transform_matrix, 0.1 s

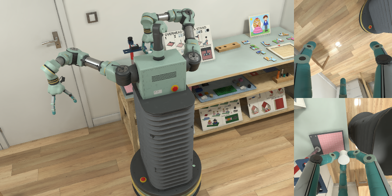R 351 -29 314, 0 0 -100, -81 59 0, 23, tips 0 -19 146, 19 10 146, -15 9 146. L 49 608 252, 0 0 -100, 0 -100 0, 142, tips 0 82 147, 71 -41 147, -71 -41 147. Base. Camera -1361 399 1216, 79 -17 -59, -27 -96 -7
right matrix: -0.589 -0.808 -0.001 0.351 -0.808 0.589 -0.005 -0.029 0.005 -0.002 -1.000 0.314; gripper: 0.023; thumb: 0.000 -0.019 0.146; index: 0.019 0.010 0.146; middle: -0.015 0.009 0.146
left matrix: 1.000 0.000 -0.002 0.049 0.000 -1.000 -0.001 0.608 -0.002 0.001 -1.000 0.252; gripper: 0.142; thumb: 0.000 0.082 0.147; index: 0.071 -0.041 0.147; middle: -0.071 -0.041 0.147
base: 0.000 0.000 0.000

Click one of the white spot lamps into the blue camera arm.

right matrix: -0.553 -0.833 -0.002 0.349 -0.833 0.553 -0.006 0.036 0.006 -0.002 -1.000 0.348; gripper: 0.008; thumb: 0.000 0.004 0.134; index: -0.010 -0.006 0.126; middle: 0.013 -0.007 0.126
left matrix: 1.000 0.000 -0.002 0.049 0.000 -1.000 -0.002 0.608 -0.002 0.002 -1.000 0.252
